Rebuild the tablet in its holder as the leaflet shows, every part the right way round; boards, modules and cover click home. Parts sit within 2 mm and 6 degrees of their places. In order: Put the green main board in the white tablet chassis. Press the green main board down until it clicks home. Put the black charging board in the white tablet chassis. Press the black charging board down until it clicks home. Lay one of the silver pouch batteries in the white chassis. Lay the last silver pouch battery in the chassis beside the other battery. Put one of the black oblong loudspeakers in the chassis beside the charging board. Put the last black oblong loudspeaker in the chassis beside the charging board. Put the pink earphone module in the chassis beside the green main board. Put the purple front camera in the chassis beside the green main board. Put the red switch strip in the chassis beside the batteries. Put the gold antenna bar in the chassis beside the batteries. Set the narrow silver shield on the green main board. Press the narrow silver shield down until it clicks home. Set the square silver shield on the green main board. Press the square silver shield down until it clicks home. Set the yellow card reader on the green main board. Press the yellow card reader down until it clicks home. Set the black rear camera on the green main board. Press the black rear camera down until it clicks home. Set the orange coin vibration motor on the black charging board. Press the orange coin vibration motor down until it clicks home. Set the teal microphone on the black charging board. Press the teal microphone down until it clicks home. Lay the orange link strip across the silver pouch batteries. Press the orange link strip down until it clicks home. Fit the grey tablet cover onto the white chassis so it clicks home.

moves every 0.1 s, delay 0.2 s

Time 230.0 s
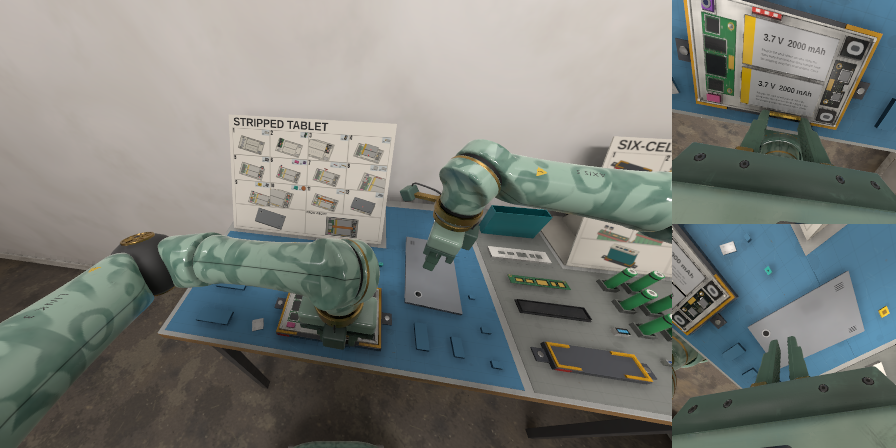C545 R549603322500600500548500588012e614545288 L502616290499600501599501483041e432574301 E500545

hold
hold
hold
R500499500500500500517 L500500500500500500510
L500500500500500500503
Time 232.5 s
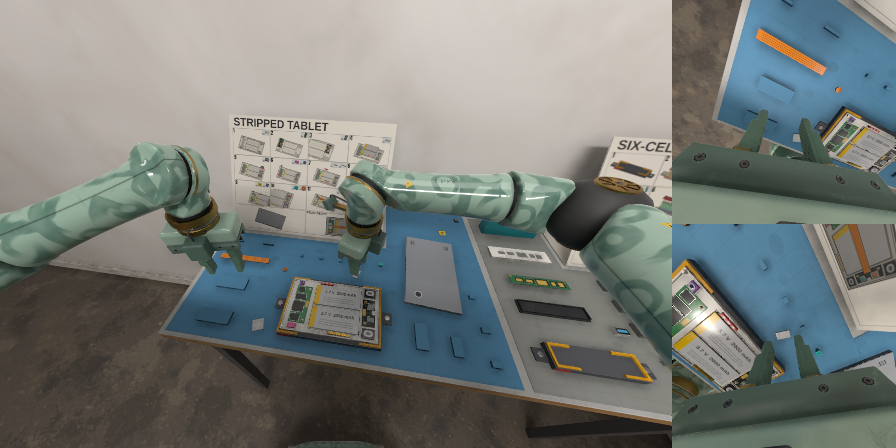C545 R512615327500600500548500588029e582553305 L444601318500600500600500510044e385562282 E500545

R500503499500500500500 L477502511501494500500
Re500504500 L487501506501495500500
L494500503500496500500
R500499500
hold
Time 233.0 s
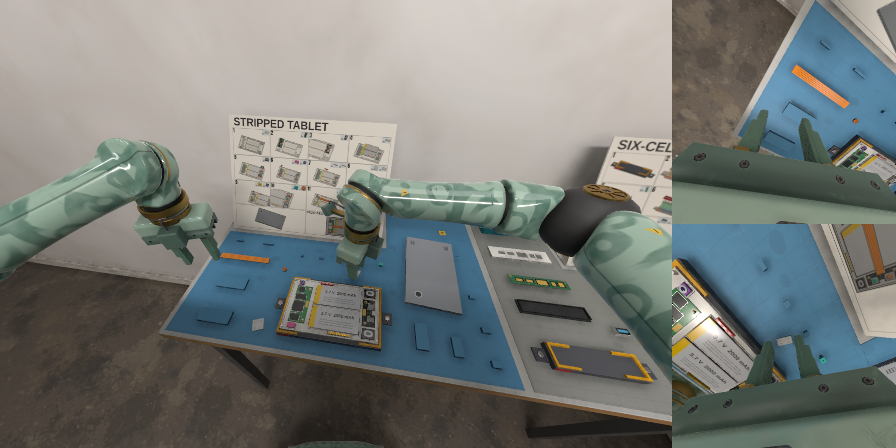C545 R512617327500600500548500588029e582556305 L430602325500600500598500521044e379562275 E500545

L500500499
L500500499
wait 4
R500502499
R500505499
R500507500499499500500
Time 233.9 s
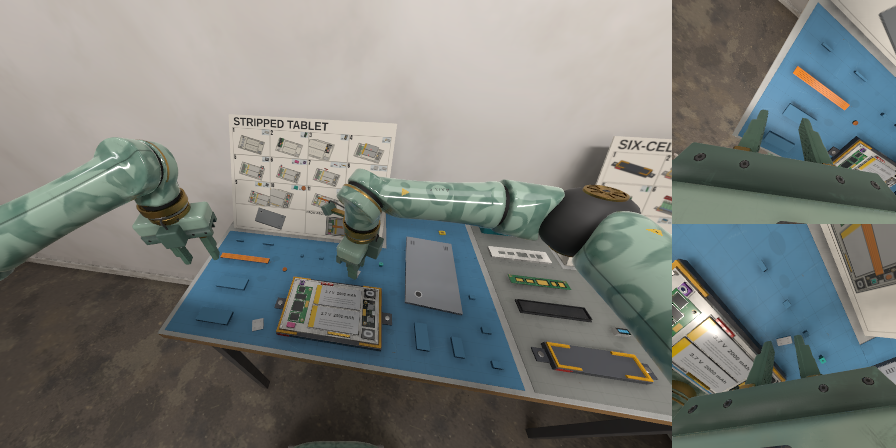C545 R512617327500600500548500588029e581556305 L430602325500600500598500521044e379562275 E500545

R500507500
R500505499
R501504499
hold
R500501500
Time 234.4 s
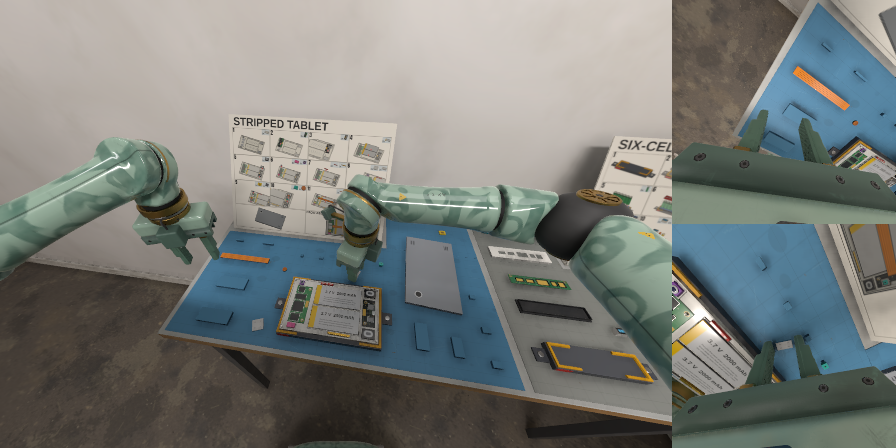C545 R512620327500600499547501588029e581557305 L430602325500600500598500521044e379562275 E500545

hold
hold
hold
R500499499500500500493
hold
hold
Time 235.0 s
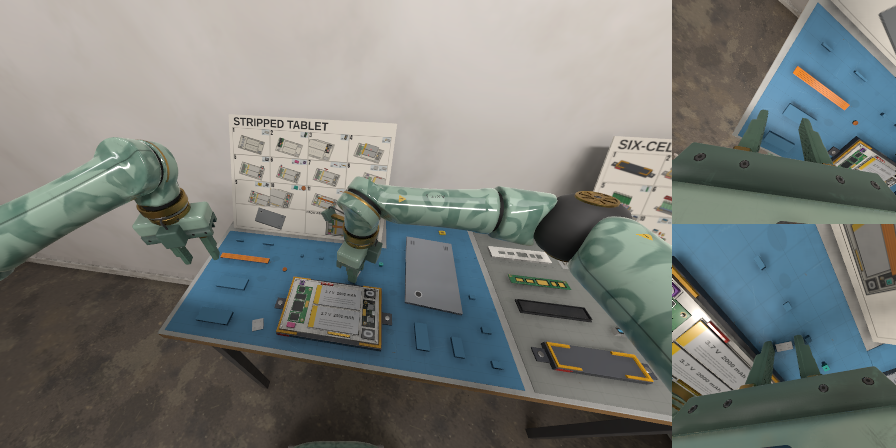C545 R512621327500600499547501588022e581558305 L430602325500600500598500521044e379562275 E500545

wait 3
R500500500500500500492
hold
hold
R500500499500500501504
hold
